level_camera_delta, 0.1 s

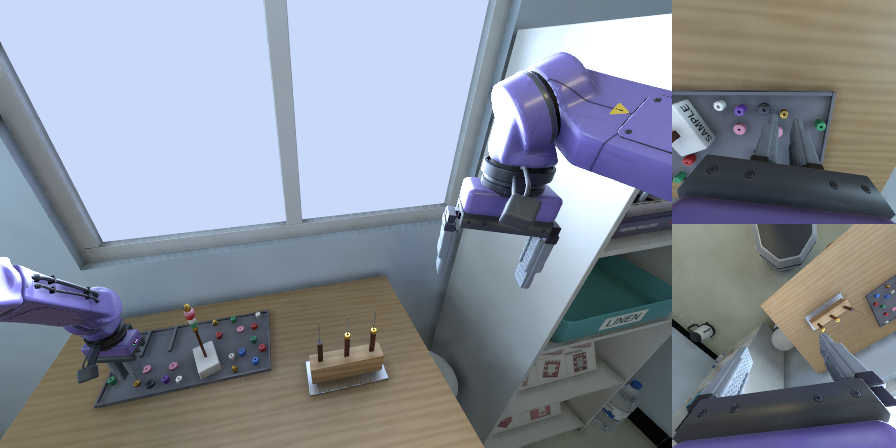R 202 251 301, 0 100 0, -97 0 25, 94. L -488 644 392, 0 100 0, -100 0 -5, 19. Base. Camera 699, 0 51 86, 100 0 0

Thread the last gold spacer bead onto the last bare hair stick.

R501500500500500500500 L501503500501500500500 B500500500
